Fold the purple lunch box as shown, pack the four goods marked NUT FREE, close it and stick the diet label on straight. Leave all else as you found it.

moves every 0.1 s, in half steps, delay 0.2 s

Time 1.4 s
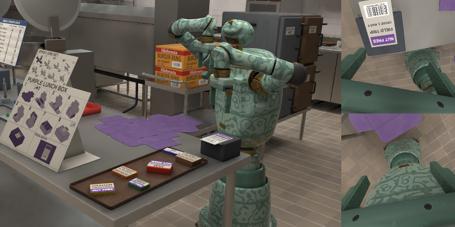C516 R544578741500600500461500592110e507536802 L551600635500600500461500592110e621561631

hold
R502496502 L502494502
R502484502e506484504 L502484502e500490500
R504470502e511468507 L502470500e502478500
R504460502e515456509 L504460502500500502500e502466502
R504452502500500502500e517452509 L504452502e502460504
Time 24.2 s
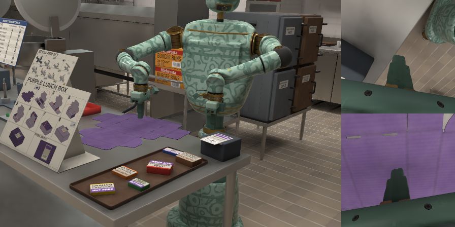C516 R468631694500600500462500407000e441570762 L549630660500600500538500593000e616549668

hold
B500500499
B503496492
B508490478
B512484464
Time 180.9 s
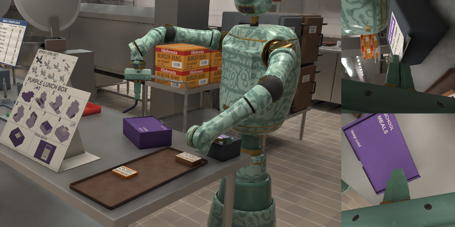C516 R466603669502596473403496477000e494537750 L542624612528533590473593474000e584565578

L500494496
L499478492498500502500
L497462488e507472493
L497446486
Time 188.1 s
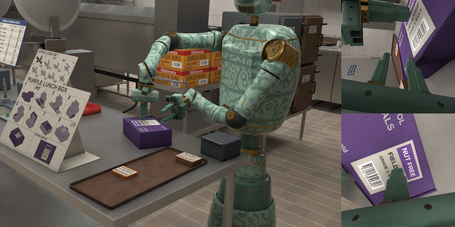C516 R473624665491600496404491475000e499544731 L495618661440521423521597510031e571612649

R502512502 L524464402500498500510e527494412
R502508502 L521466409
R502502502 L516470423
R506492502 L510482455
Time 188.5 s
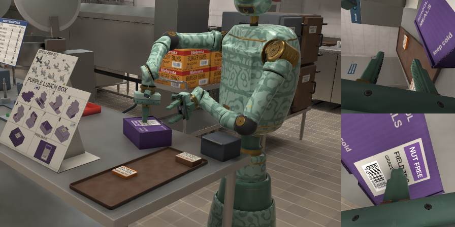C516 R474627666492600496404491475000e498544732 L501610639440520423521597510051e577613628

R512482505
R529482514
R546488522
R539504519
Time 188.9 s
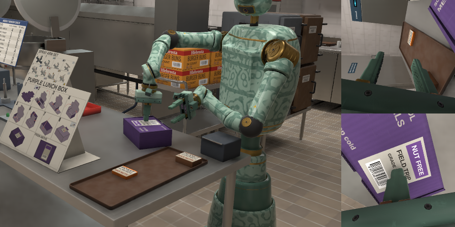C516 R476624667492600496404491475000e498542733 L503607631440520422521597510051e581611619

R521516510
R508518503
R502514500
hold
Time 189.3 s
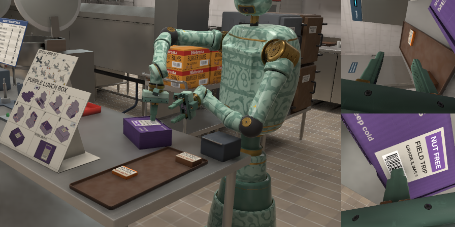C516 R483626670492600496404491475000e497539737 L503607631440520422520597510051e581611620

hold
R502490500 L500500500
R502480500
R500482500
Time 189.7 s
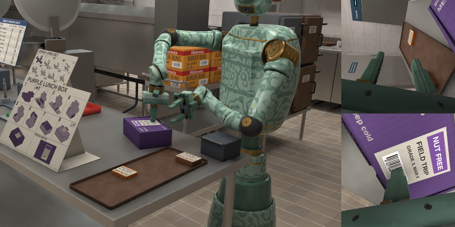C516 R483627670492600496404491475000e497540737 L503607631441520422520597510051e581611620

hold
hold
hold
R500460502e502470502
R497424510500500500510e502444520
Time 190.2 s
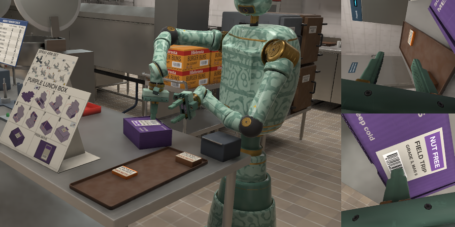C516 R483624670492600496404491475000e497539737 L503607631441520422520597510051e581611620

R485418539500500500509
R472432570500500500524
R463452591
R456464599500500498525
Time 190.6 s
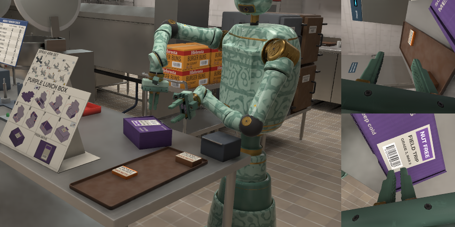C516 R482611673491600496404491475009e497529742 L503607631441520422520597510051e581610620

R460472593
R468476580
R482486547
R493496515
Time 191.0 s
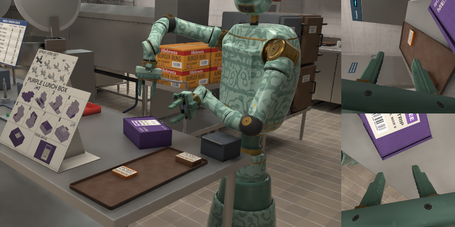C516 R473603694492600495404491475050e495525763 L503607631440520422520597509051e581611620

Re502492494
hold
hold
hold
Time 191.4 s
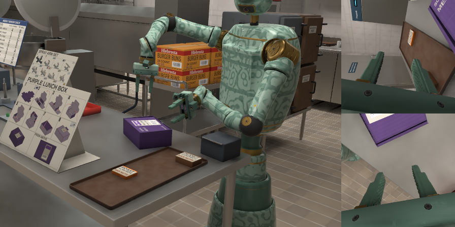C516 R470601700492600496404491475050e496524768 L503608631440520422520597510051e581611620

hold
hold
hold
hold
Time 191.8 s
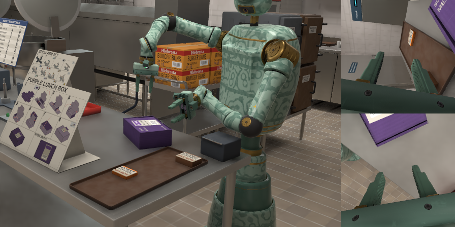C516 R470601700492600496404492475050e496523768 L503607631440520422520597510051e581612620

hold
hold
hold
hold
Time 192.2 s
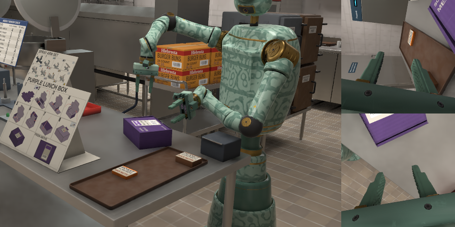C516 R470601700492600496404492475050e496523768 L503607631441520422520597510051e581612620

hold
hold
hold
hold
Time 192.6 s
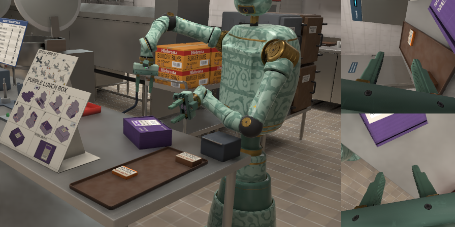C516 R470601700492600496404492475050e496523768 L503607631441520422520597510051e581612620

done
